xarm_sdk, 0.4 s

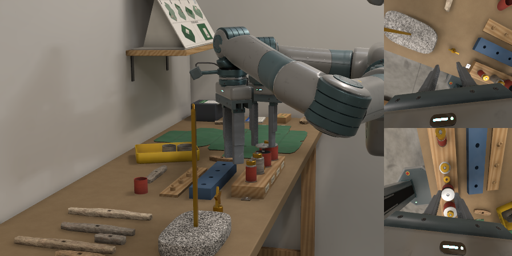R 406 121 902, 0 0 -100, 97 -24 0, 42. L 405 462 943, 0 0 -100, 53 -85 0, 55. Base. Camera 47 1859 1290, 31 -93 -19, -95 -31 -2
right.set_servo_cartesian([406.4, 121.0, 901.6, 179.9, 0.2, 75.9])
right.set_gripper_position(278)
left.set_servo_cartesian([404.8, 461.7, 942.7, -179.9, 0.2, 31.7])
left.set_gripper_position(363)
base.move(0.0, 0.0, 0.0)

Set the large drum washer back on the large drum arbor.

right.set_servo_cartesian([406.7, 120.9, 895.2, 179.9, 0.2, 75.9])
right.set_gripper_position(212)
left.set_servo_cartesian([404.8, 461.6, 942.7, -179.9, 0.2, 31.7])
base.move(0.0, -0.1, 0.0)
